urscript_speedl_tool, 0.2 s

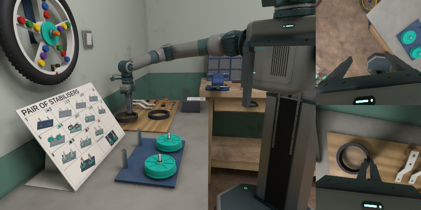R -182 391 1175, 0 100 0, 23 0 97, 11. L 243 138 402, 0 100 0, -72 0 70, 128. Base. Camera 442, -1 29 96, 100 4 0

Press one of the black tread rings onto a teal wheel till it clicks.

speedl(in_tool([-0.039, -0.060, -0.235, 0.00, 0.00, 0.00]), a=5) # right
rq_move(255) # right
speedl(in_tool([0.000, 0.002, 0.000, 0.00, 0.00, 0.00]), a=5) # left
rq_move(0) # left
set_base([0.000, 0.000, 0.00])
